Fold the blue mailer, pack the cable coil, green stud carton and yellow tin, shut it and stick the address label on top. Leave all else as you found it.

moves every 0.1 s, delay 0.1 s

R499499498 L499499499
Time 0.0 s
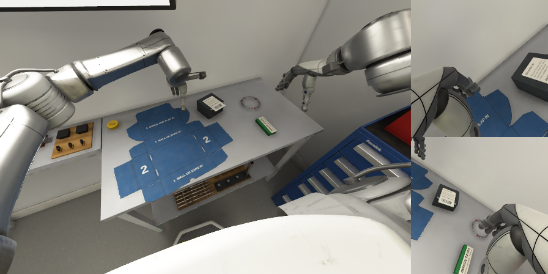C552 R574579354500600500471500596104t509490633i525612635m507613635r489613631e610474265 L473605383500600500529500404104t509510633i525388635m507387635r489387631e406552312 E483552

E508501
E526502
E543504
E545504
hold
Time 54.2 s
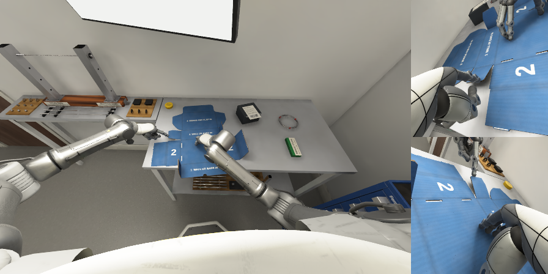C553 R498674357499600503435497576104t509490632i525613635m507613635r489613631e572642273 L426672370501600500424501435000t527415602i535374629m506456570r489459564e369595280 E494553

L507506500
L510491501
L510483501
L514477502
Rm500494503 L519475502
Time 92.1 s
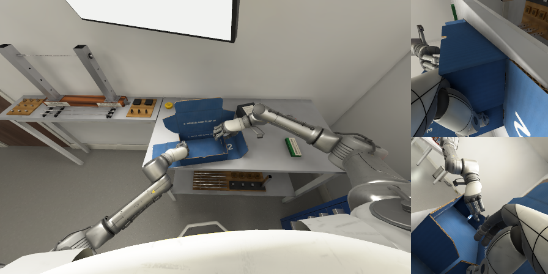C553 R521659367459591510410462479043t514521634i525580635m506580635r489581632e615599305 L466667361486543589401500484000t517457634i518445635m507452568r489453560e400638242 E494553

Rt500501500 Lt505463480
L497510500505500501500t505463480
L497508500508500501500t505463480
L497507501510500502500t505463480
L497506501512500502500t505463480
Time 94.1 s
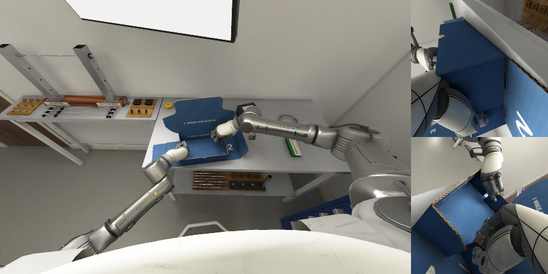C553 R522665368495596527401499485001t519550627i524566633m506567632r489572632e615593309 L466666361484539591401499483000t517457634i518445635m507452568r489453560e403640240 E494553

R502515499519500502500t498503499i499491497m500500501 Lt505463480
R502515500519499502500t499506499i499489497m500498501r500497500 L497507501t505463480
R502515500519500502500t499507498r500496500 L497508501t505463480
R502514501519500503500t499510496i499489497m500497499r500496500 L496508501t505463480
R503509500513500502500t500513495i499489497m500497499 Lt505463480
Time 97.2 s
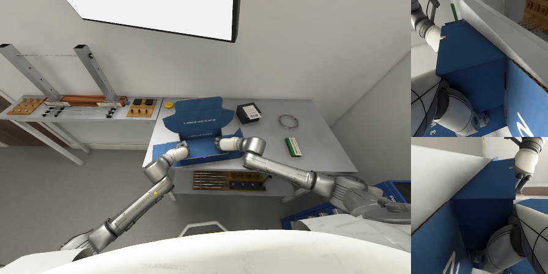C553 R525672369490566574401501487000t518547631i525561634m507561634r489560631e616619280 L467666361485539591401500484000t517457634i518445635m507452568r489453560e403640241 E494553

Rt503529484 Lt505463480
Rt503530483 Lt505463480
Rt503530483 Lt505463480
Rt503530483 Lt505463480
R503505501500500500500t503530483 Lt505463480
Rt503530483 Lt505463480
Rt503528485i499483493 Lt505463480
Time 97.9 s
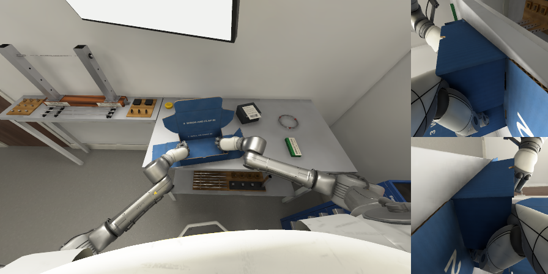C553 R525673369490567574401501486000t518547631i523560634m507561633r489560631e617618281 L466666361485539591401500484000t517457634i518445635m507452568r489453560e403640240 E494553

R502507501502500501500t502523489i499487495m499494498r500496498 Lt505463480
R501510501505499501500t501519492i499490496m499496499 Lt505463480
R502514501506499501500t501516493i499492497r500497499 Lt505463480
R503516501506500501500t501514494i499491497m500497499r500498499 Lt505463480
R504518501507500501500t501513495i499492497 Lt505463480
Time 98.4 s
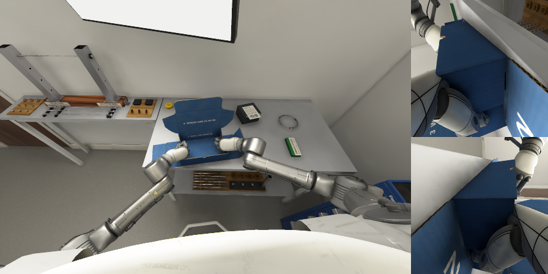C553 R524673370489565576401500485000t518547632i525560634m506561634r489560631e616619281 L466667362485539591401500483000t517457634i518445635m507452568r489453560e404640241 E494553

R504518501508500501500t500512495i499493497m500498499 Lt505463480
Rt500511496r500499500 Lt505463480
Rt500511496 Lt505463480
Rt500510496i499494498 Lt505463480
Rt500510496r500498499 Lt505463480
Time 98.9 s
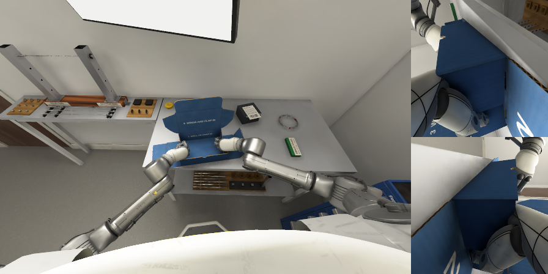C553 R524673370490565576401500486000t518546632i524560634m507561634r489560631e616619280 L467667362485540591401500484000t517457634i518445635m507452568r489453560e404640241 E494553

Rt501512495i499493498 Lt505463480
R505514501506499501500t502523489i498486495m500494498r500496499 Lt505463480
R506509502504500501500t503530484i497482492m499492496r500496498 Lt505463480
R505505502502500501500t503530483r500495498 Lt505463480
R504503502500500500500t504531483i498482491m499492496 Lt505463480
R503503502500500500500t503531483r500496498 Lt505463480
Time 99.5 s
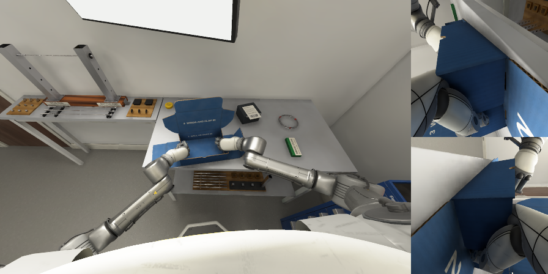C553 R525673369490567573401501486000t518547632i521560634m506560634r489560631e617618281 L467666361485540591401500484000t517457634i518445635m507452568r489453560e403640241 E494553

R503503502501500501500t503530483 L495510501t505463480
Rt503531483i502482492 Lt505463480
Rt503531483 Lt505463480
Rt503530483 Lt505463480
Rt503530483 Lt505463480
Rt503529484i500482492r500496499 Lt505463480
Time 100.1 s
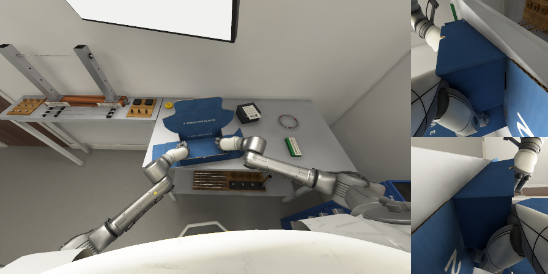C553 R525673369490567573401501486000t518547632i521560634m506560634r489560631e617617282 L466666361485539591401500484000t517457634i518445635m507452568r489453560e403640240 E494553

R502506502504500501500t502523489i501486494m500494497r500497499 Lt505463480
R501510502508499502500t501519491i501488495m500495498 Lt505463480
R502513501509500502500t500516493i500490496m500496498 Lt505463480
R503517501509500502500t501515494i499491496r500498499 Lt505463480
R504519501510499501500t501513495i498491497m500497499 Lt505463480
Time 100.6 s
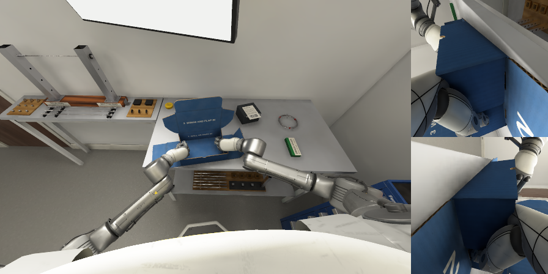C553 R524673370488563577401499486000t518547632i525560634m506561634r489560631e616620280 L466667362484539591401500483000t517457634i518445635m507452568r489453560e404640241 E494553

R505520501510499501500t501512495i499492497 Lt505463480
Rt501512495r500499500 Lt505463480
Rt500511496i499493497 L496510502t505463480
Rt500511496 Lt505463480
R504519502512499503500t500511496i499493498m500498499 Lt505463480
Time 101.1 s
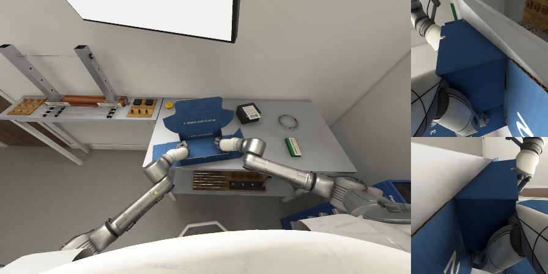C553 R524673370489564576401501486000t518546632i524560634m506560634r489560631e616619280 L467667362485539591401500483000t517457634i518445635m507452568r489453560e404640241 E494553

Rt500511496r500498499 Lt505463480
Rt500511496 Lt505463480
R504518501511499503500t500506498i499497498m500499499r500499500 Lt505463480
R504516501509499502500t500501500i500501500m500500501r500501500 Lt505463480
R504514501508499502500t500499500m500501500 Lt505463480
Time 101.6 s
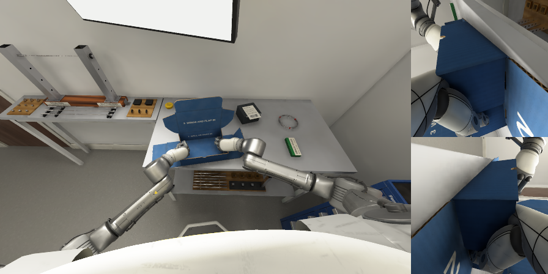C553 R524673370490564576401501486000t518545632i524561634m506561634r489560631e616620280 L467666362485539591401500483000t517457634i518445635m507452568r489453560e404640241 E494553

R503511501507499502500i500501500r500501500 Lt505463480
R503509501506500502500t500500499i500502500m500501499r500502500 Lt505463480
R503507501505500501500m500502500 Lt505463480
R502505500504500501500t499496500i500506501m500505501r500505500 Lt505463480
R502503500503500501500t498487501i501512501m500509501r500511500 Lt505463480
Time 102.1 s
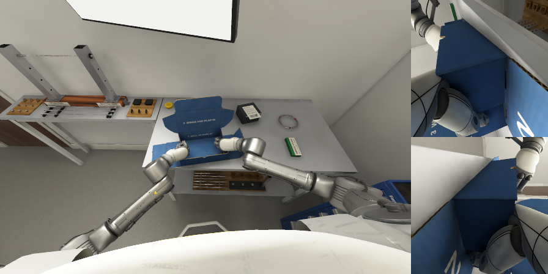C553 R524673370491565575401501487004t517543632i524563634m506563634r489563631e616619280 L466666361485539591401500484000t517457634i518445635m507452568r489453560e403640241 E494553

R501498500500499500500t497483502i501515501m500509501r500511500 Lt505463480
R501491501497499499500t498489501i501514500 L496509501t505463480
R500479502492500499500t499496501i501505500m501503500 Lt505463480
R500466502487500498500i500497500 Lt505463480
R499458502483499498500 Lt505463480
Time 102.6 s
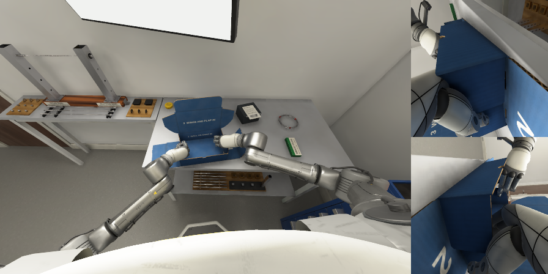C553 R525667369492572569401501487032t515527634i525579635m506573635r489574631e618614284 L466666361485539591401499484000t517457634i518445635m507452568r489453560e403640240 E494553

R500456502482499498500i500496500 Lt505463480
R506464501482501498500 Lt505463480
R516476499483506499500e511465514 Lt505463480
R526488498485510501500 L496508501t505463480
R531496497486512502500 Lt505463480
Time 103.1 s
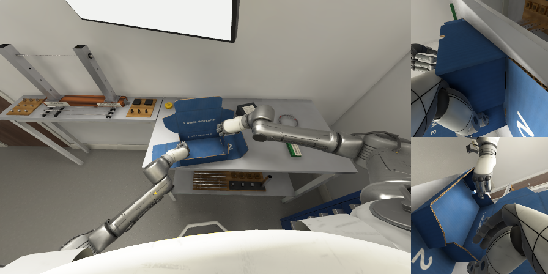C553 R530650368496590544400500492030t515527634i525574635m507573635r489574631e625589301 L466666361485539591401500484000t517457634i518445635m507452568r489453560e403640240 E494553

R533500497487513502500 Lt505463480
R533501498487514501500 Lt505463480
R533502498488514501500 Lt505463480
R533501498488513501500 Lt505463480
R533501497488513501500 Lt505463480
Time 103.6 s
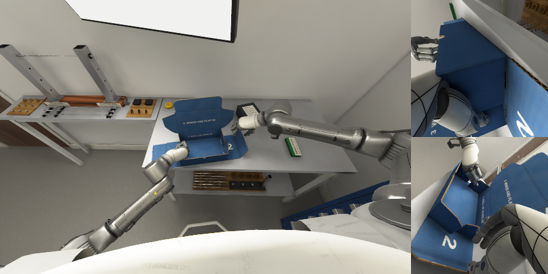C553 R548650366501598522402497517030t515527634i525574635m507573635r489574631e633581295 L466666361484539591401499483000t517457634i518445635m507452568r489453560e403640240 E494553

R533501497488514501500 Lt505463480
R533502498488514501500 Lt505463480
R533501498488513501500 Lt505463480
R526501498490510501500 Lt505463480
R511500499 Lt505463480
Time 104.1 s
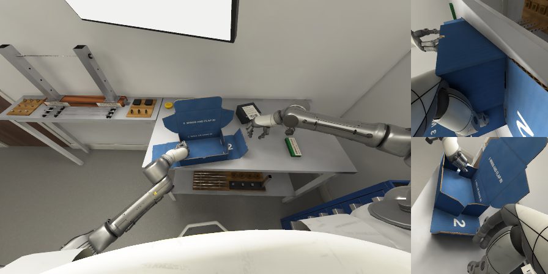C553 R567651364501600500409501541030t515527634i525574635m507573635r489574631e639573290 L466666361484539591401499483000t517457634i518445635m507452568r489453560e403640240 E494553

R501500500499501500500 Lt505463480
Lt505463480
Lt505463480
Lt505463480
Lt505463480
Lt505463480
Lt505463480
R498499500 Lt505463480
Lt505463480
Lt505463480
Ri500501501 Lt505463480
Rt501508500i501513502m500506502r500501501 Lt505463480
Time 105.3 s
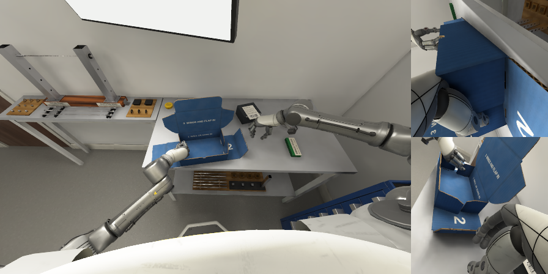C553 R568651364500600497410501543030t515527634i525574635m507573635r489574631e640572289 L466666361484539591401499483000t517457634i518445635m507452568r489453560e403640240 E494553

Rt506532496i502539497m500524505r499515503 Lt505463480
Rt511556483i503559484m499559497r497543499 Lt505463480
Rt513563469i502561470m498574481r495559488 Lt505463480
Rt510547469i501534479m498561471r493561472 Lt505463480
Rt506523481i500513489 Lt505463480
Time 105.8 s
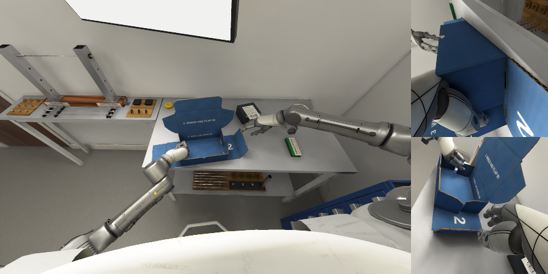C553 R568651364500600497410501543038t527591614i528644615m506646627r485629626e640572290 L466666361484539591401499483000t517457634i518445635m507452568r489453560e403640240 E494553

Rt501504497i500507494m499507494r498511491 Lt505463480
Rt499497503i501502499m500492507r500497502 Lt505463480
Rt499495503i502490510m500442525r502468520 Lt508464480
Rt498490500i503477519m501394500r505414511 Li508537477
Rt498488498i502472519m501400452r507396466
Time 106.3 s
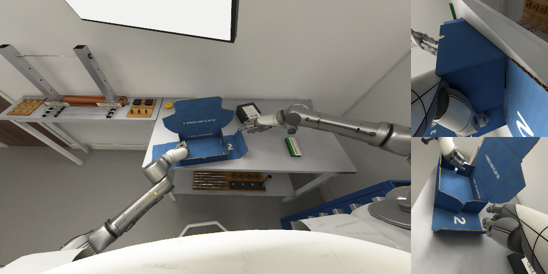C553 R568651364500600497410501543018t529600605i530645615m505622635r483630625e640572289 L466666361484539591401499483000t517457634i518445635m507452568r489453560e403640240 E494553

Rt498489498m500445437r506430438
Rt500495496i500488505r502479447
Rt499495500m500499489 Lt507465480i508536477
Rt500497500r500502493
R500502499m500500497
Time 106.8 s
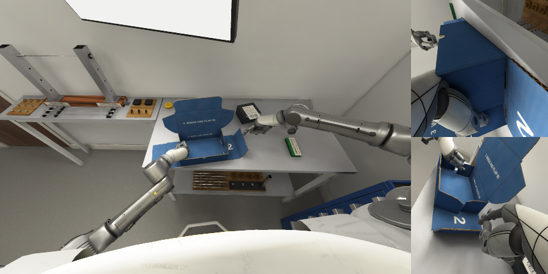C553 R568651364500600497410501543000t528587601i531618631m505542576r489540565e640572289 L466666361484539591401499483000t517457633i518445635m507452568r489453560e403640240 E494553

R511512500501501499500t500498501 Li508537477
R520524501502501499500r500500499
R513533500502500500500m501500497 L496507501t508464480
R499536498
R491531498 Lt505463480i508538477
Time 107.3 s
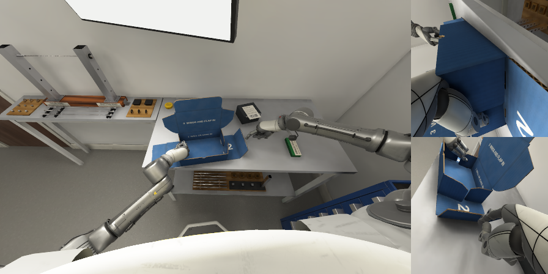C553 R574663364500600499410500544000t527586601i532618631m506542574r489541563e639576288 L465666361484539591401499483000t517457633i518445635m507452568r489453560e403640240 E494553

R488524498m500500497 Lt505463480
R488520498 Lt505463480
R487518497 Lt505463480
R488513498 Lt505463480
R487507498501501500500m500500498 Lt505463480i508538476
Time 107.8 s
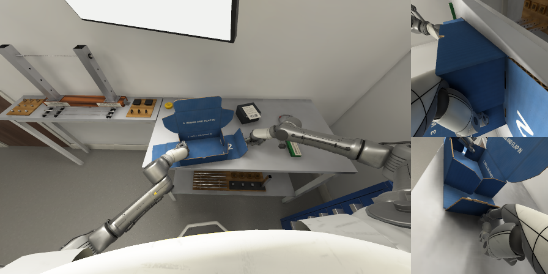C553 R568675363500600499410501544000t527586601i531618631m505542572r489541563e635586289 L465666361484539591401499483000t517457633i518444635m507452568r489453560e403640239 E494553

R487502498 Lt505463480
R487500497i500501500 Lt505463480
R491497498m501500498 Lt505463480
R494493498i502505498 Lt505463480
R495488499i504505498 Lt505463480
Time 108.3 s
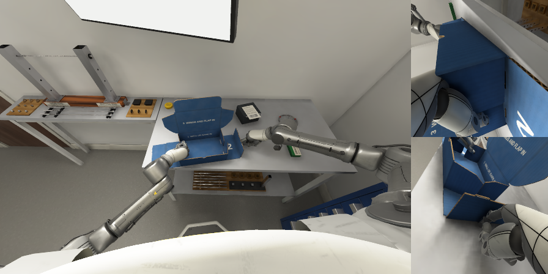C553 R563675362500600500411500545000t527585601i528613633m506542571r489541563e633589289 L465666361484539591401499483000t517457633i518445635m507452568r489453560e403640239 E494553

R494485499i504506498 Lt505463480
R493484498i505507497 Lt505463480
R490482497i505508497e502490504 Lt505463480
R487482497i506509497 Lt505463480
R484482497i506512496 Lt505463480
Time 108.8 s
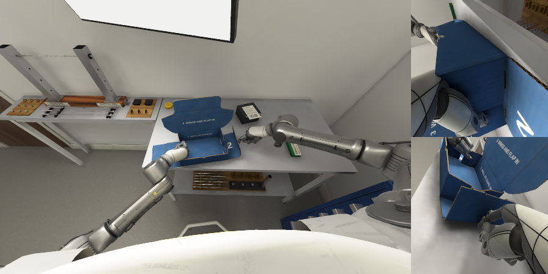C553 R561667362501600501411500545000t527585601i528611633m506542571r489541563e635586289 L465667361484539591401499483000t517457633i518445635m507452568r489453560e402640239 E494553

R480485496i507512496 Lt505463480
R478488495i507513495 Lt505463480
R476494495i507512495 L498506502t505463480
R474501495i507514494 Lt505463480
R475502496i504510495 Lt505463480
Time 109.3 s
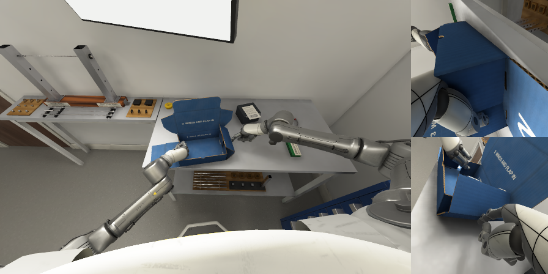C553 R552662361500600500411500545000t527585601i534621630m506542571r489541563e634586291 L465667361484539591401499483000t517457633i518445635m507452568r489453560e403640239 E494553

R477503496i502506497 Lt505463480
R486503497i501505498 Lt505463480
R494501499i501504498 Lt505463480
Ri501503498 Lt505463480
Ri500501499 Lt505463480
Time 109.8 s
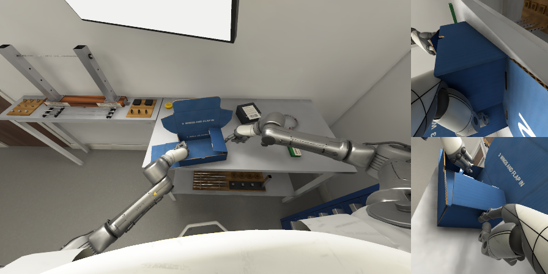C553 R545663360500600500411500545000t527585601i534624629m506542571r489541563e630591293 L465667361484539591401499483000t517457633i518445635m507452568r489453560e403640239 E494553

R501499500 Lt505463480
R519497504 Lt505463480
R537491508500499500500i500501500 Lt505463480
R536476507500498500500i499500500 Lt505463480
R523462505i499499501 Lt505463480
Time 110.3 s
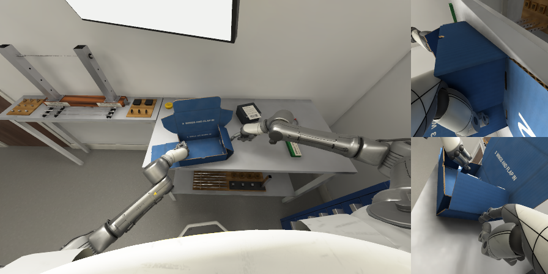C553 R555660361500600500410500544000t527585601i533624629m506542571r489541563e634585291 L465667361484539591401499483000t517457633i518445635m507452568r489453560e403640239 E494553

R508454502i499496502 Lt505463480
R499453500i499496502 Lt505463480
R497470499 Lt505463480
R499489500i499498500 Lt505463480
Lt505463480
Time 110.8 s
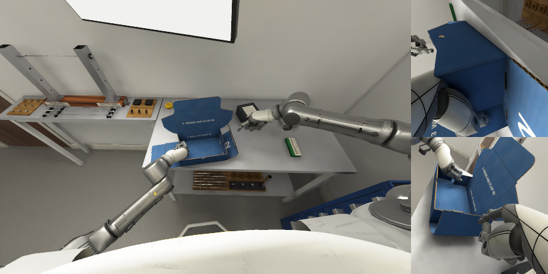C553 R559641362500600501410500543000t527585601i531619631m506542571r489541563e640570291 L465667361484539591401499483000t517457633i518445635m507452568r489453560e403640239 E494553

Lt505463480
Lt505463480
R498500500t499496506i500500501m500500501r500500501 Lt505463480
Rt495479520i498498502m500500518r500497511 Lt505463480
Rt488443534i495496503m500521550r499504541 Lt505463480
Rt484417525i495494503m501552559r499537563 Lt505463480
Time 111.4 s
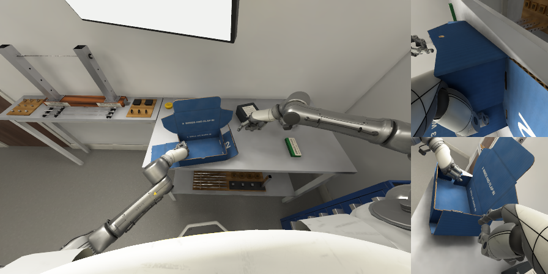C553 R559641362500600500410500543000t526580609i530618632m505541575r489540567e639570291 L465667361484539591401499483000t517457633i518445635m507452568r489453560e403640239 E494553

Rt489436511m501562541r500565552 Lt505463480
Rt494460498m501542513r500564523 Lt505463480
Rt497483497m500523501 Lt505463480
Ri499500500m500512499r500515498 Lt505463480
Rt500498500i499497501m500499500r500502499 Lt505463480
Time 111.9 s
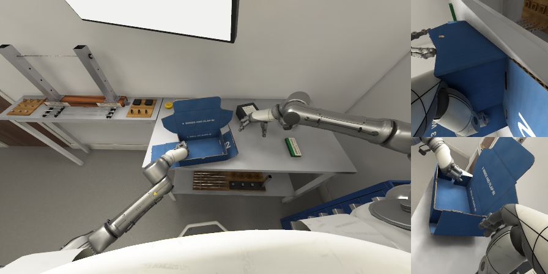C553 R559641362500600500410500543099t509493634i525612635m506606636r488608632e639570291 L465667361484539591401499483000t517457633i518445635m507452568r489453560e403640239 E494553

R500501501501496503500t501503500i500493501m500491500r500496499 Lt505463480
R502502503503491508500t501507500i500490500m500488500r500491500 Lt505463480
R503502505505488511500t501509500i500490500m500489500r500490500 Lt505463480
R503502506505488511500t502510500i500490500m500490500r500490500 Lt505463480
R502503505505488511500t502510500i500490500m500490500r500490500 Lt505463480
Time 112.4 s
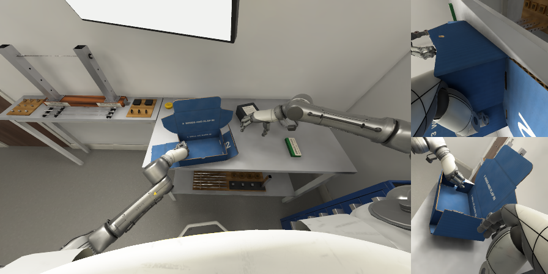C553 R559642364490599504406489532085t510498634i525601635m506598635r488602631e640570290 L465667361484539591401499483000t517457633i518445635m507452568r489453560e403640239 E494553

R502503505505488510500t502510500i500490500m500495500r500490500 Lt505463480
R502503505504487510500t502510501i500491500m500495500r500494500 Lt505463480
R502503506504487511500t501505500i500496500m500496500r500495500 Lt505463480
R502503506505488511500t501504500i500497500r500496500 Lt505463480
R502504506505488511500t501503500 Lt505463480
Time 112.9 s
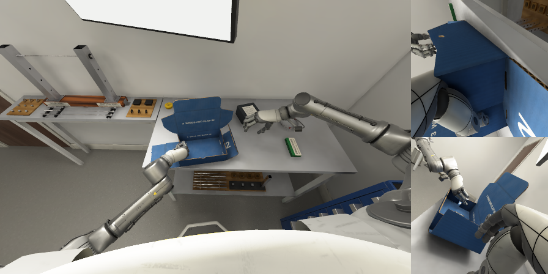C553 R560643367468595508406468508057t512513634i525587636m506587636r488589631e637580290 L465667361484539591401499483000t517457633i518445635m507452568r489453560e403640239 E494553

R501505506505487511500t500504500i500496500m500498500r500498500 Lt505463480
R501507506504487510500t500499500i500499500m500499500 Lt505463480
R500512507504488509500t500501500 Lt505463480
R498518508504490509500 Lt505463480
R495527507503493506500t500501500i500501500e475518518 Lt505463480
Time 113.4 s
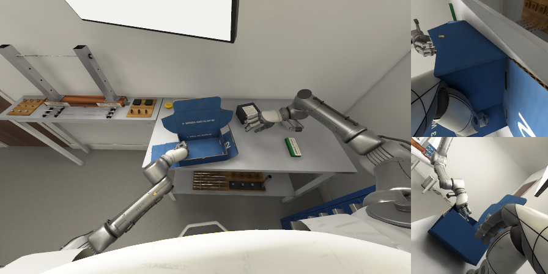C553 R561646370448585506415449483053t513516634i525584636m506585636r488586631e628593295 L465667361484539591401499484000t517457633i518445635m507452568r489453560e403640239 E494553

R491534506501497502500t500499500i500501500m500501500r500501500e476516516 Lt505463480
R482527502499499506500i500501500 Lt505463480
R471514497498498512500i500501500m500501500 Lt505463480
R466507494497498513500 Lt505463480
R465506494498498512500 Lt505463480
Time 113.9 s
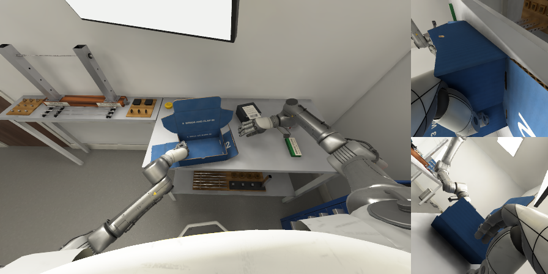C553 R553659372435576503426437476054t513516634i525586636m506586636r488587631e614603302 L465666361484539591401499484000t517457633i518445635m507452568r489453560e403640239 E494553

R465504494499498509500 Lt505463480
R465502494499499506500t500501500i500499500m500499500r500499500e485510502 Lt505463480
R470499494e493505500 Lt505463480
R477496496500500499500 Lt505463480
R482493497501501495500t500503500i500498500m500499500r500499500 Lt505463480
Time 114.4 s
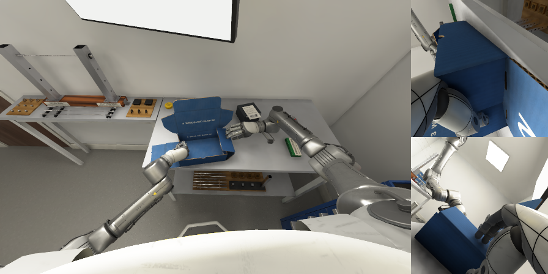C553 R535660369424565499437426477053t513516634i525585636m506585636r488586631e605611303 L466666361484539591401499484000t517457633i518445635m507452568r489453560e403640239 E494553

R484492498501502492500t500508499i500496499m500498499r500494500 Lt505463480
R484493497502502489500t500507499 Lt505463480
R483494497502502488500t500507499i500496499m500497499r500498500 Lt505463480
R483496497503503486500t500506499i500496500m500497500r500496500 Lt505463480
R483499497503503483500t500504499i500497500e512481507 Lt505463480
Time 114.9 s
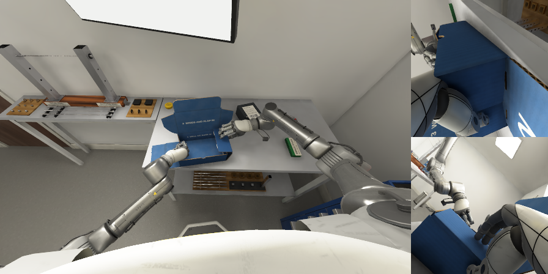C553 R526658367435576502425438477043t514522633i525582635m506583635r489581631e610608301 L465667361484539591401499484000t517457633i518445635m507452568r489453560e403640239 E494553

R485502498503503483500t500504500i500497500m500498500r500496500e509479511 Lt505463480
R487504498503503484500t500504500m500498500 Lt505463480
R491503499502502490500t500503500i500497500r500498500 Lt505463480
Rt500504500i500497500m500498500r500498500 Lt505463480
Rt500505499i500499500 Lt505463480
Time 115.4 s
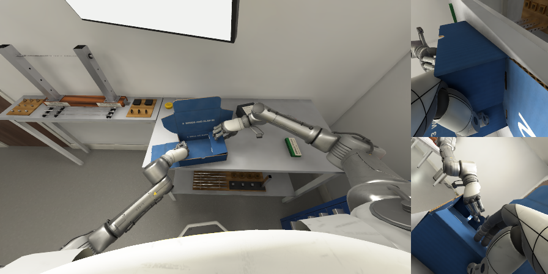C553 R520659367459591509410462479038t514524633i525578635m506579635r489576631e614599306 L466667361484539591401499484000t517457633i518445635m507452568r489453560e403640239 E494553

R498501499500500500500t500504499 Lt505463480
Rt500502500i500500501 Lt505463480
Rt500501500i500501500m500501500 Lt505463480
Rt500501500i500501500 Lt505463480
R497504500501501494500t500501500 Lt505463480
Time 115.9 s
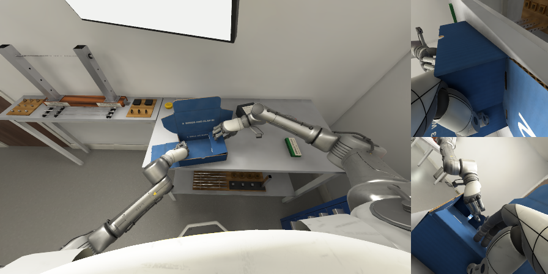C553 R520659367460591510410462479038t514524634i525578635m506578635r489575631e614598306 L465666361484539591401499483000t517457633i518445635m507452568r489453560e403640239 E494553

R495507500502502487500t500499501i500501501m500500501r500503500 Lt505463480
R494507500502502484500t500502500i500499500r500501500 Lt505463480
R495507500503503484500t501507499i500496500m500499500r500499500 Lt505463480
R497507501504503485500i500497499 Lt505463480
R499508501504502488500t501509499i500497500m500498500r500498500 Lt505463480
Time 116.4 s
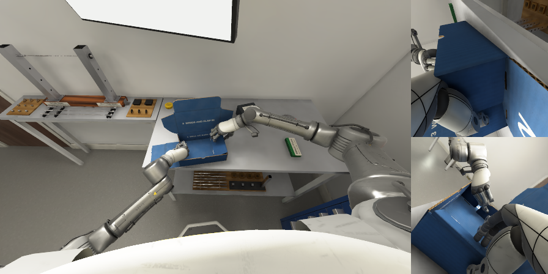C553 R520662367480597514403483481039t514523634i525578635m506578635r489576631e614592311 L466666361484539591401499483000t517457633i518445635m507452568r489453560e403640239 E494553

R500509501508502491500t500508499i500497500m500498500 Lt505463480
R500511500514502494500t500508499i500496500r500499500 Lt505463480
R501512498518502498500t500509498i499494499m500497499r500498500 Lt505463480
R502513498519501501500t500510498i499494499m500497499r500498500 Lt505463480
R502513499518500503500t500511498m500497499r500498500 Lt505463480
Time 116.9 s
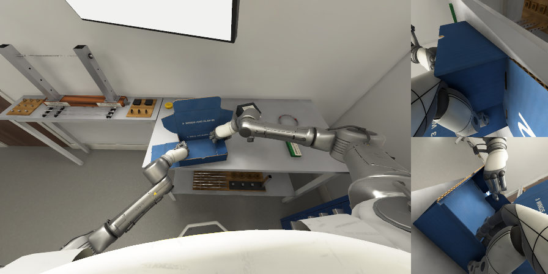C553 R521667368495594533401500484029t515529633i525573635m506575635r489573631e615595308 L466666361484539591401499483000t517457633i518445635m507452568r489453560e403640239 E494553

R502513500519500503500t500511498i500495499m500497500r500498500 Lt505463480
R502514501519500503500t500512497i500494499m500497500 Lt505463480
R502514501518500503500t500513497i500493499m500497500r500498500 Lt505463480
R504510502513500501500t500514496i500492498 Lt505463480
R504504502t500515496i499491498m500498499r500498500 Lt505463480
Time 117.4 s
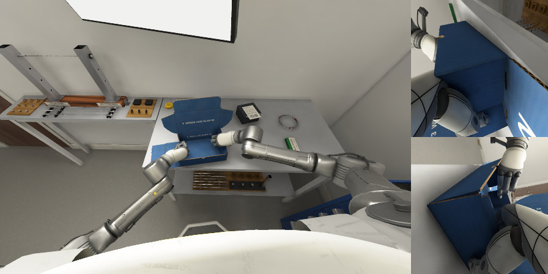C553 R521671369490578562401499484022t516532633i524572635m506570634r489570631e617610292 L465667361484539591401499483000t517457633i518445635m507452568r489453560e403640240 E494553

R504502502t499515496i499490498m500497499 Lt505463480
Rt499515496i499489497 Lt505463480
Rt499516495i499487496m500496499r500499500 Lt505463480
Rt499517495i499486496m500495499r500498500 Lt505463480
Rt499517494i498485496 Lt505463480
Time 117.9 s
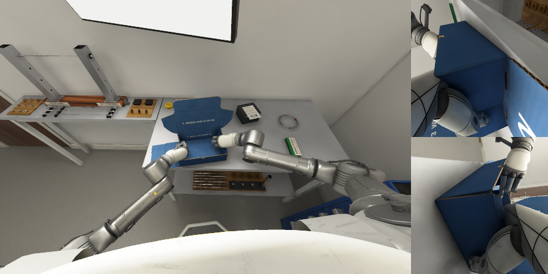C553 R522671369489575566401500484017t516536633i525571635m506569634r489568631e617612290 L466666361484539591401499483000t517457633i518445635m507452568r489453560e403640240 E494553

Rt499518494i498485496m500495499 Lt505463480
R501502502500500500500t499520493i498484495m500494498r500499500 Lt505463480
R501500502t499521492i498484495r500499500 Lt505463480
R500499501t499523492i498483495m500494498r500498500 Lt505463480
R500498501t499523491i497482494m500493497 Lt505463480
